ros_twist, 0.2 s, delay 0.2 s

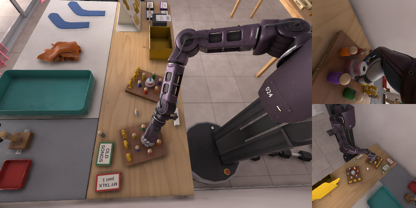R 539 -10 66, 43 -11 -90, 26 97 1, 32, tips 13 9 104, 12 69 105, 5 37 57, -9 35 49, -18 34 45. Camera 554 181 775, -10 -46 -88, -99 14 4

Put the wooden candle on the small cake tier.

twist: {linear: {x: -0.159, y: -0.102, z: 0.026}, angular: {x: 0.18, y: 0.42, z: -0.74}}
gripper: {position: 0.021}
thumb: {thumb_x: 0.000, thumb_y: 0.000, thumb_z: 0.000}
index: {index_x: 0.000, index_y: 0.000, index_z: 0.000}
middle: {middle_x: 0.000, middle_y: 0.000, middle_z: 0.000}
ring: {ring_x: 0.000, ring_y: 0.000, ring_z: 0.000}
little: {little_x: 0.000, little_y: 0.000, little_z: 0.000}
